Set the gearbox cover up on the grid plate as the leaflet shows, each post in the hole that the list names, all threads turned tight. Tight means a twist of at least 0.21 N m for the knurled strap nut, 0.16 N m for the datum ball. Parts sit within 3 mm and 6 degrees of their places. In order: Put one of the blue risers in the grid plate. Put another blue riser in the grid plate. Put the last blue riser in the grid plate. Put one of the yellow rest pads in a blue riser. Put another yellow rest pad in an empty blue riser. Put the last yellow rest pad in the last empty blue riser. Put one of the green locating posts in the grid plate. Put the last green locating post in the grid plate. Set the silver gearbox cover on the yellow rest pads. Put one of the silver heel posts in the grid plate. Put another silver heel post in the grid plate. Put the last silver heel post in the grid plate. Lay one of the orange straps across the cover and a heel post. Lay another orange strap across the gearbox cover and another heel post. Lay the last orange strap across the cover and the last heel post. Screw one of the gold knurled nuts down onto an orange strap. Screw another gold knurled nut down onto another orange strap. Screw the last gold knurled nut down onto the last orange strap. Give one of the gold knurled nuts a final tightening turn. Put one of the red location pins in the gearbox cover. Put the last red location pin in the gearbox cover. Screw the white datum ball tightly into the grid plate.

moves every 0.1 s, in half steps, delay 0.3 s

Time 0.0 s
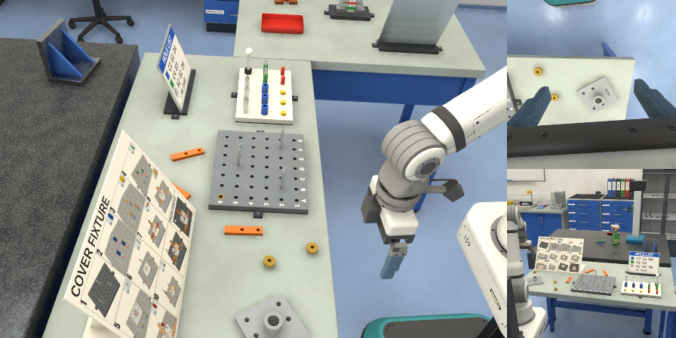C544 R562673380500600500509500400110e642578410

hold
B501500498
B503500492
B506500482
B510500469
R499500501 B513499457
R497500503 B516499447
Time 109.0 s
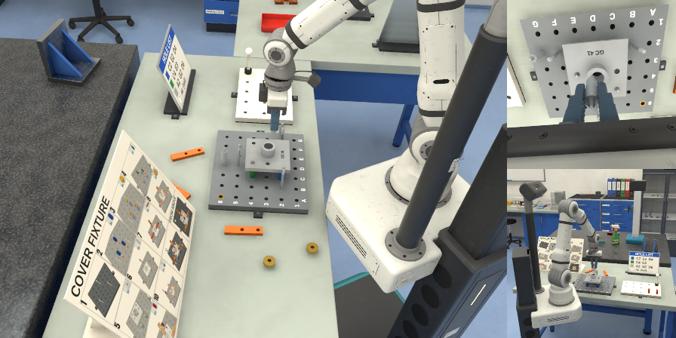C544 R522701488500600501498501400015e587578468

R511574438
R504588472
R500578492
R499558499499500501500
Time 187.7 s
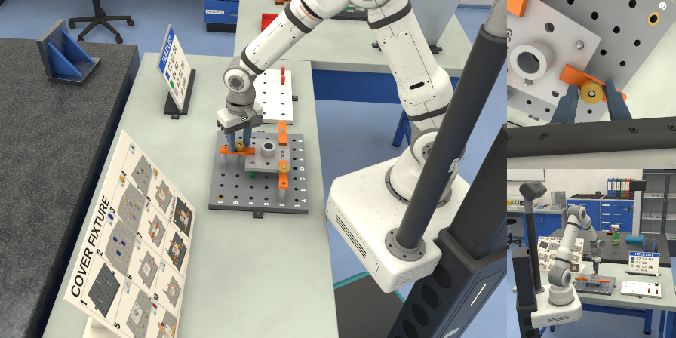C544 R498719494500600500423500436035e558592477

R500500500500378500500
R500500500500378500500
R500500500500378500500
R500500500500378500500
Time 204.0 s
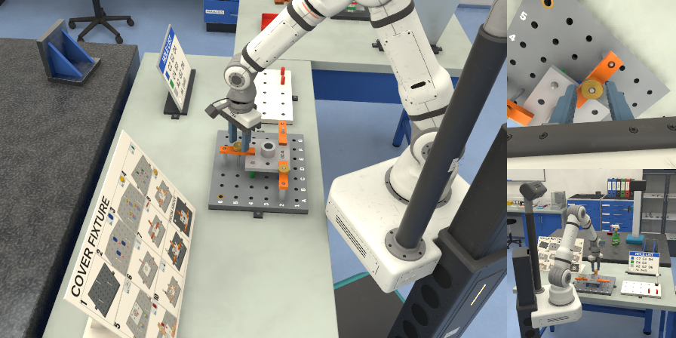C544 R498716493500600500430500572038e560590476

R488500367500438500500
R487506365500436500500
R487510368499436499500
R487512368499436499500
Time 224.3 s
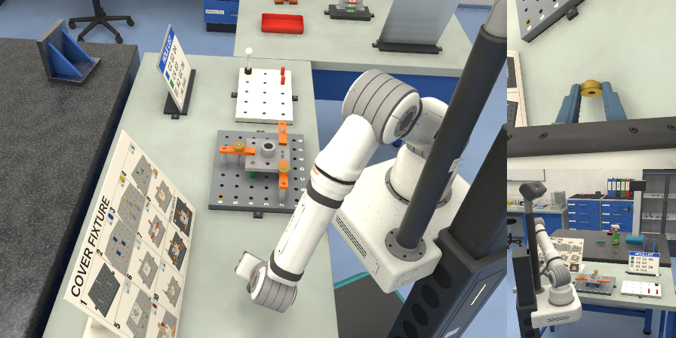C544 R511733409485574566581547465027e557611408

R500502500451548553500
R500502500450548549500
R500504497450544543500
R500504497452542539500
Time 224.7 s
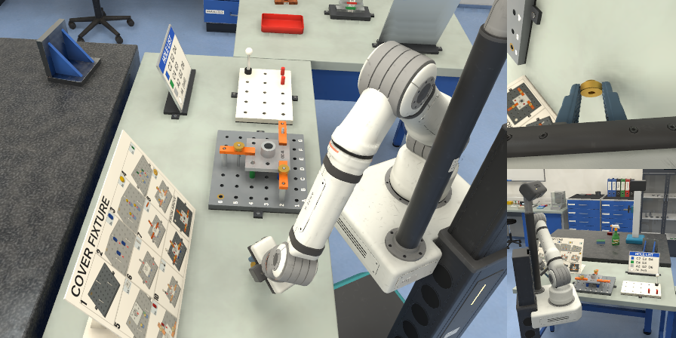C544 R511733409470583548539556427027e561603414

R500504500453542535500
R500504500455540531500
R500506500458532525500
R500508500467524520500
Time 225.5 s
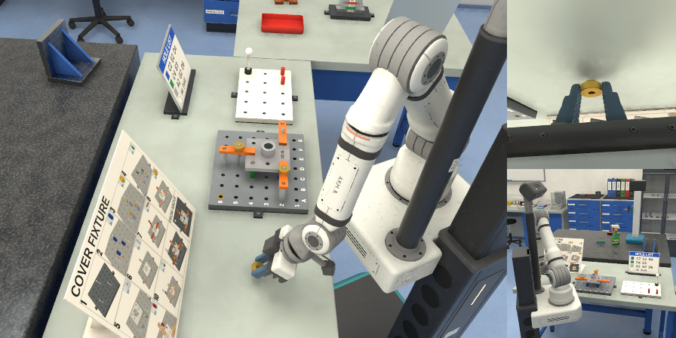C544 R511735409446582517474503404027e563599418

hold
hold
hold
R500502500
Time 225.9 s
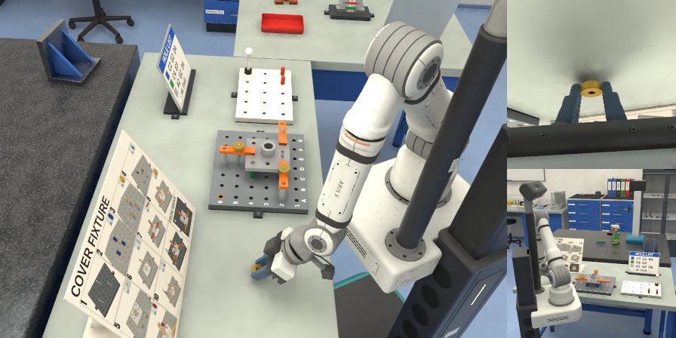C544 R511737409445582516472500404027e562600417

R500506500
R500510500
R500512500
R500512500
R500500500
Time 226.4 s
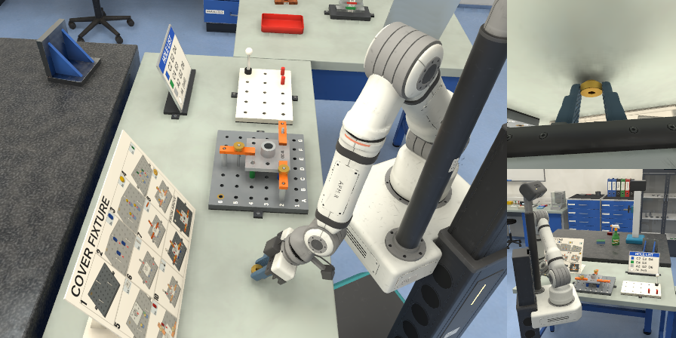C544 R510738409445582516472500404027e561601416

hold
hold
hold
hold
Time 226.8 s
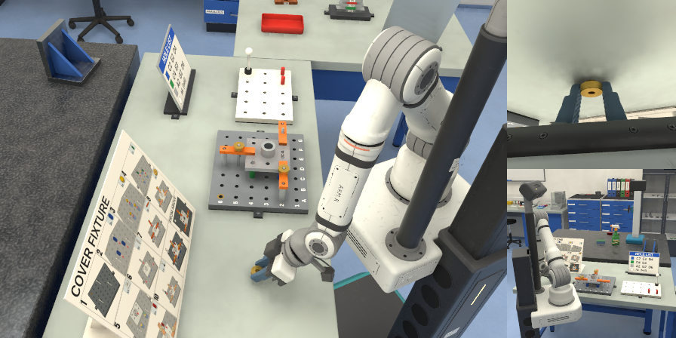C544 R510739408445582516472500404027e561601416

hold
R500500500500500500511
hold
hold
hold
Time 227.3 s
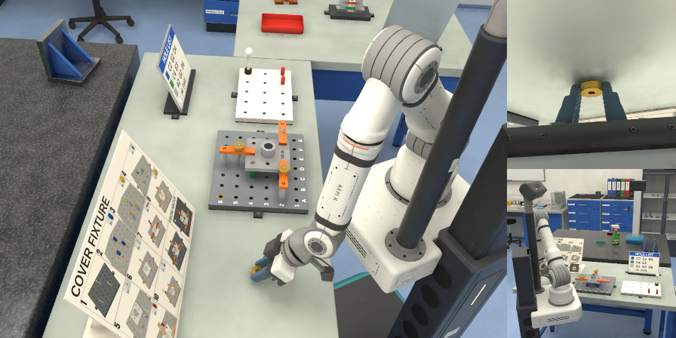C544 R510739409445582516472500404027e561601416

R500498500
R500486500
R501470501499500499500
R501468501501492486500
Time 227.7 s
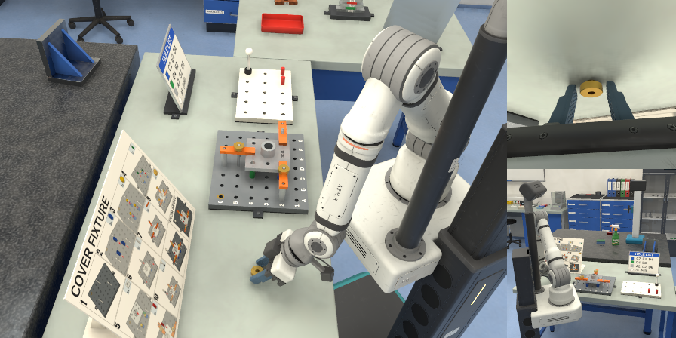C544 R510739409445582516472500404038e561601416

R500478503504482472500
R497488500503478468500
R499494499503478470500
R501496499502478473500
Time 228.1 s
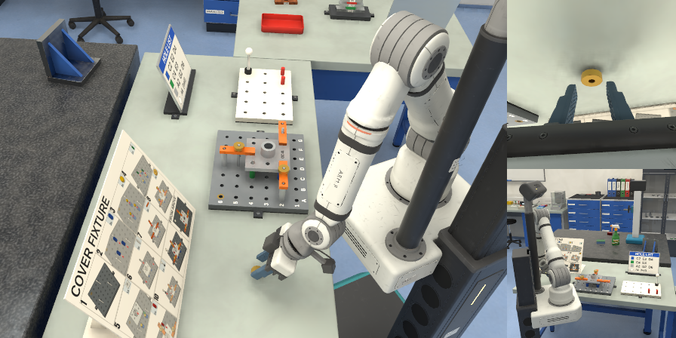C544 R511733409453587514478504402038e564596423

R500496500501478475509
R500496500499480476500
R500496500498480474500
R500498500498478474500
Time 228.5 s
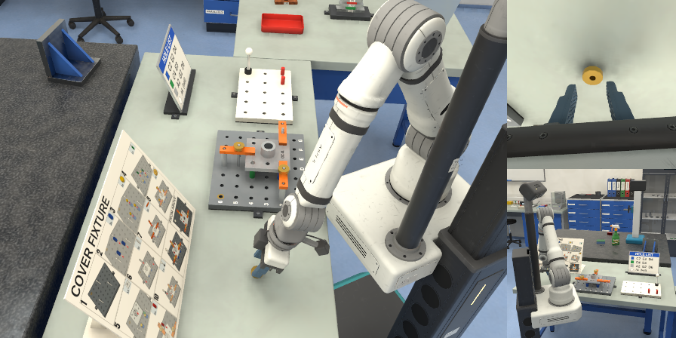C544 R511732409468594510493508401038e564594427

R503500500495476472500
R501500499494474470500
R501504499495478477500
R501508499496486484500
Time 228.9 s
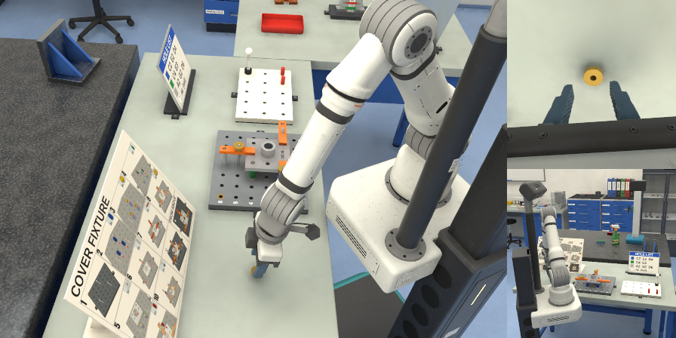C544 R511732409485599505510506401047e561594431

R503510500
R501508499
R501506499
R500502500
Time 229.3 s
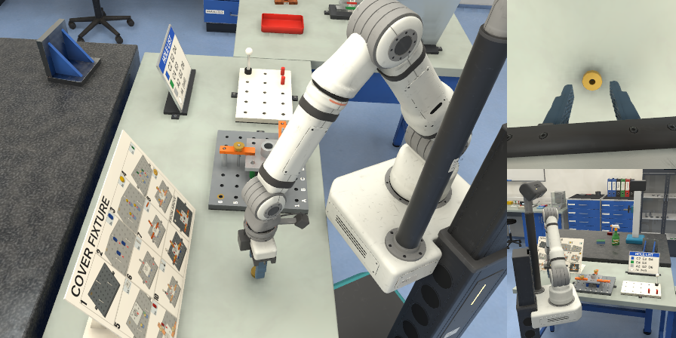C544 R511733409500600500523500403047e556597433

hold
hold
R503506500500486500500
R503514500500474500500
R503524500500478500500
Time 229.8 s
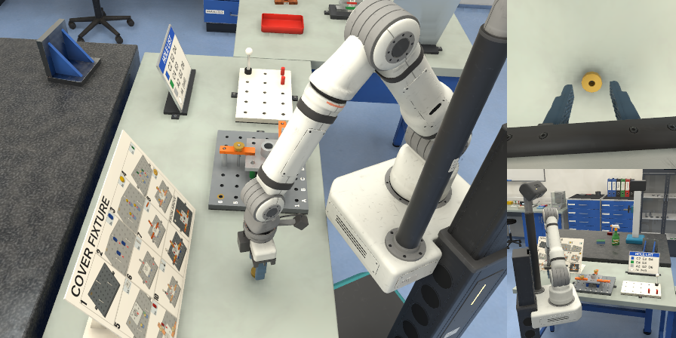C544 R511734408500600500523500403047e556597432

R501528499500488500500
R500524500
R500516500
hold
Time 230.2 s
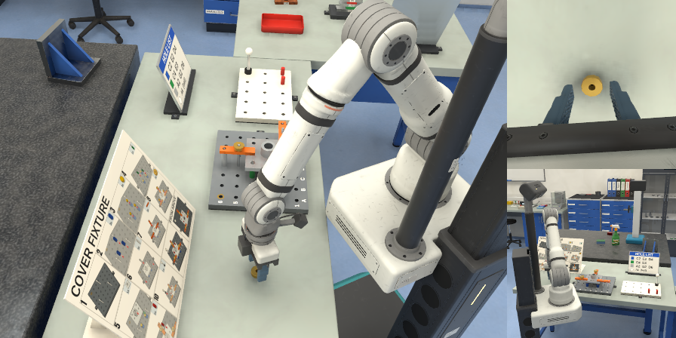C544 R511737408500600500535500406047e554599431

hold
R500500500500500500471
hold
hold
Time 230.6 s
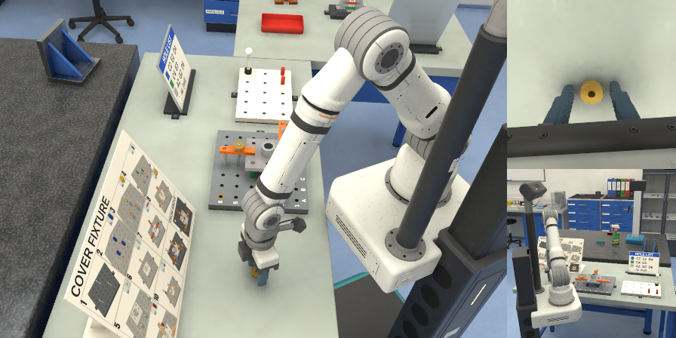C544 R511740408500600500537500407047e552601430

hold
hold
hold
hold
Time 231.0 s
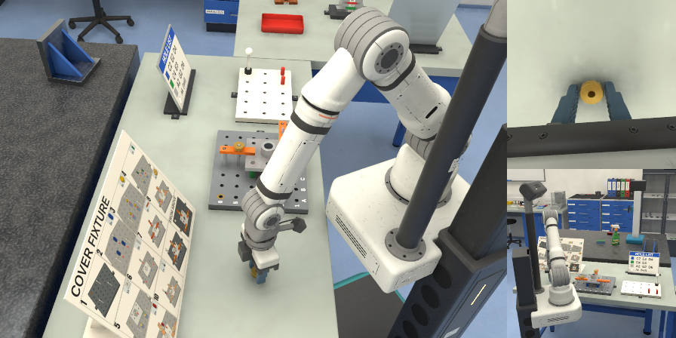C544 R511740408500600500537500407030e552601430

hold
R500480503500498500500
R501458510500494500500
R507438540500478500500
R511430574500462500500
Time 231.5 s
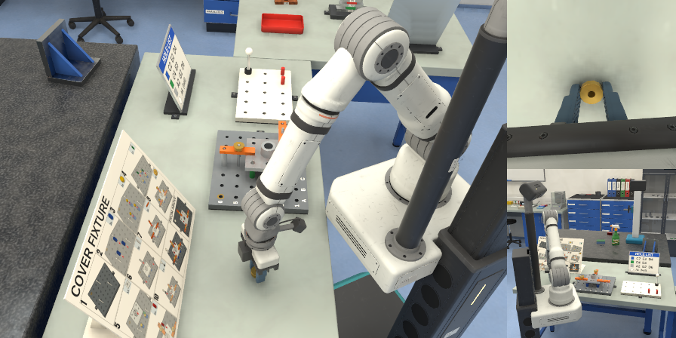C544 R511739409500600500538500407028e553600431

R515434601500448500500
R518444614500438500500
R520452621501434499500
R518458625501432499500
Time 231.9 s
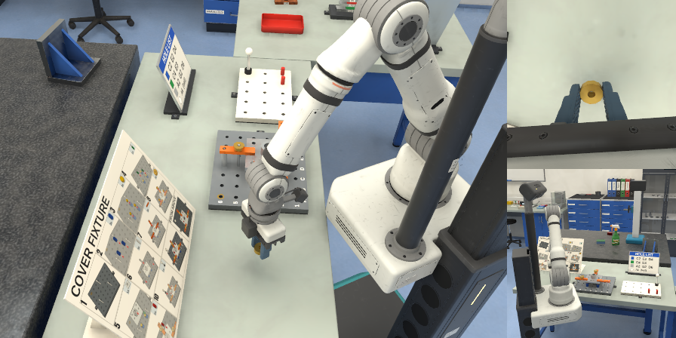C544 R514725422500600499560500420028e562590442

R518462628501432499500
R519466629503430500500
R521470628503430500500
R519474629501430501500
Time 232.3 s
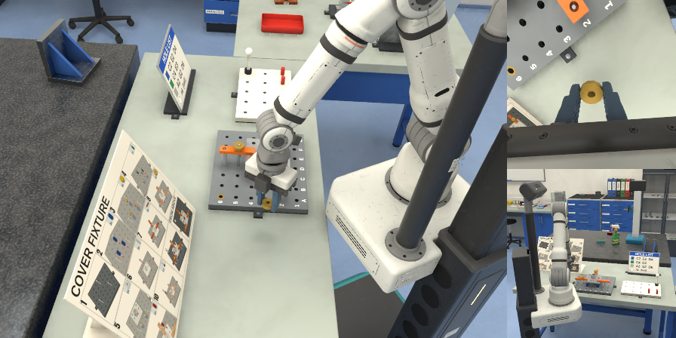C544 R518716448500600499591499458028e572583456

R519480629501430499500
R519482632503428500500
R519486632503428500500
R521492631501430499500
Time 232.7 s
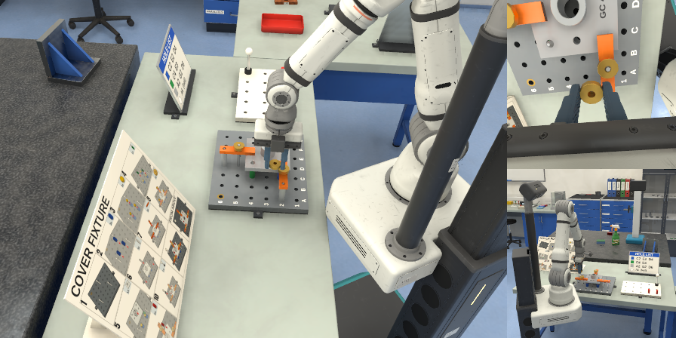C544 R521711472500600499600500502028e579580464

R517502621501436499500
R514512607501444501500
R511522574501460501500
R507526543501476499500
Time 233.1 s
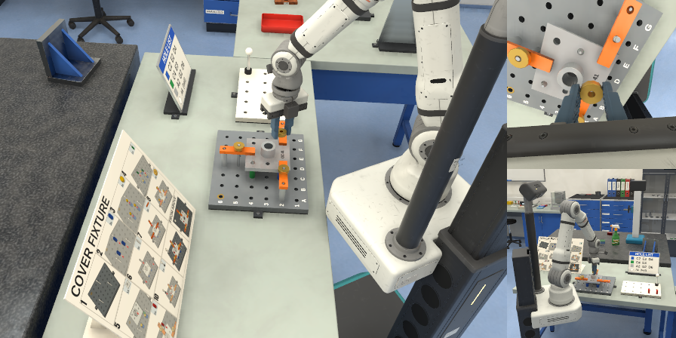C544 R526708500500600499586500551028e582580474

R499524517
R498516504
hold
hold
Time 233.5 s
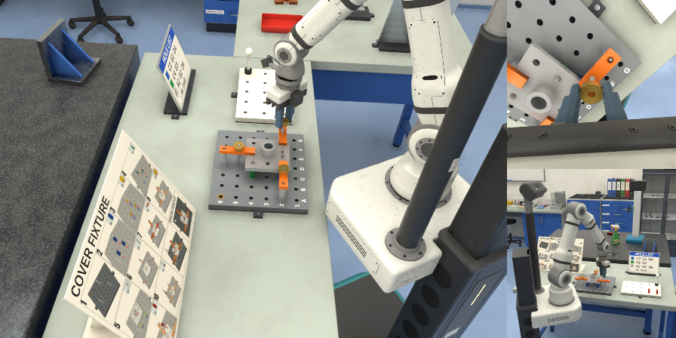C544 R528713513500600499570500571028e579583482

R500500500
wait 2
R500502500
R500506500
R500510500500498500500
R500510500
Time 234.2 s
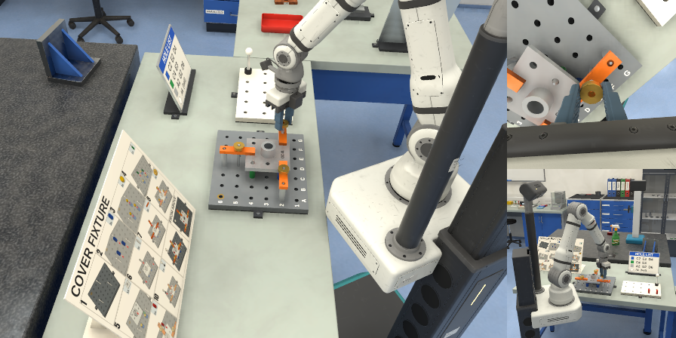C544 R528715513500600500570500571028e577583483

R500510500
R500512500
R500512500
R500508500
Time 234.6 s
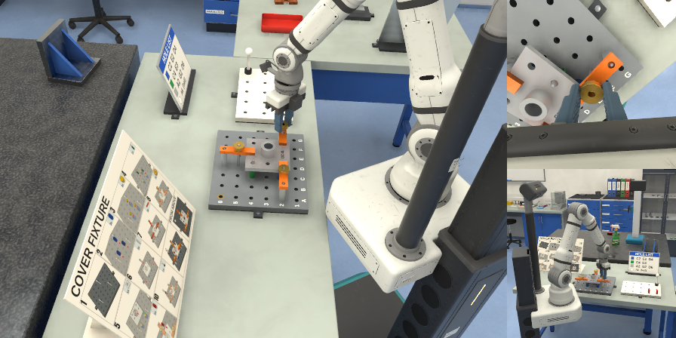C544 R528716513501600500570500572028e576584484

hold
hold
R501500499500530500500
R501500499501564501500
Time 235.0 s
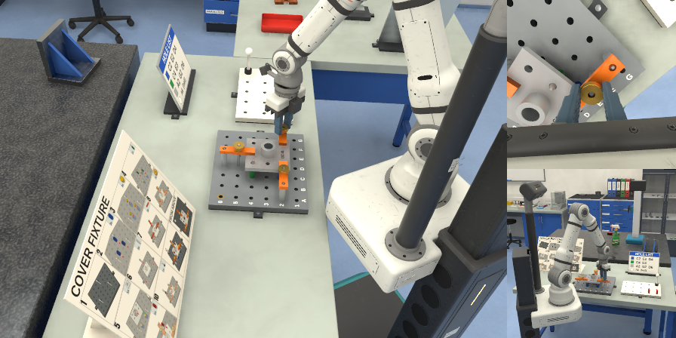C544 R528719513500600500570500572027e574585485

R501500499501592501500
R501500499500608500500
R500500497500618500500
R499500499500620500500
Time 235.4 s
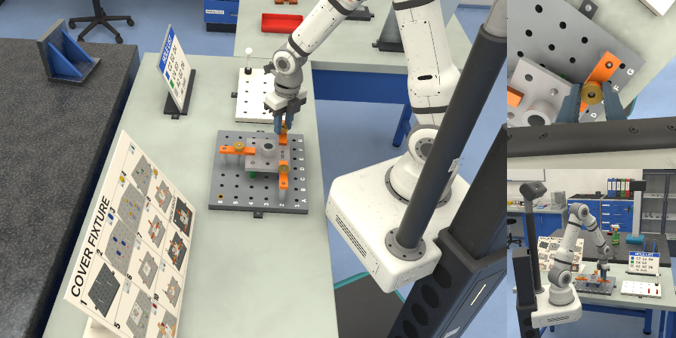C544 R528719514500600500584500554027e574585485

R499500499500620500500
R499500499500620500500
R496500498500622500500
R496500498500622500500
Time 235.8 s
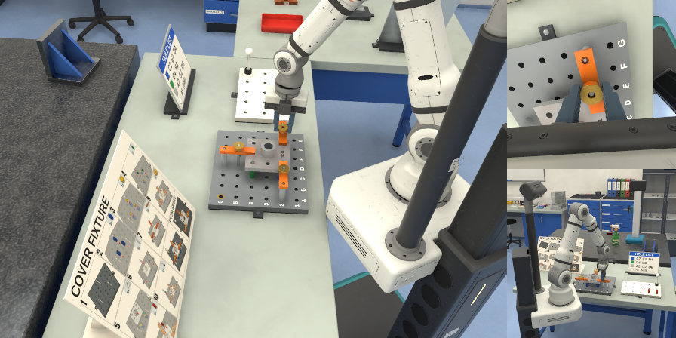C544 R528719514500600500597500475027e574585485

R496500498499620501500
R496500501499620501500
R496500501500620500500
R496500501500620500500
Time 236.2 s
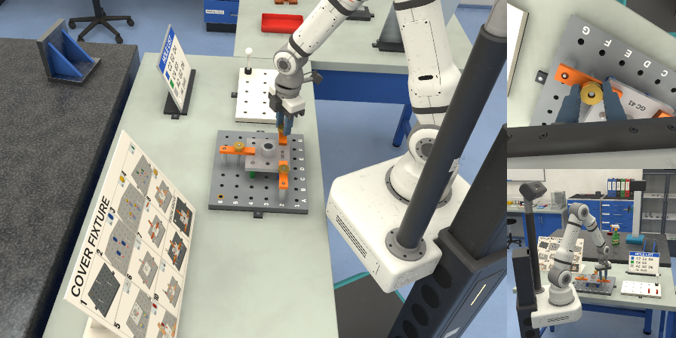C544 R528719513500600500541500409027e574585485

R494502503501620501500
R496502504501622501500
R496502504501622501500
R497502506501620501500
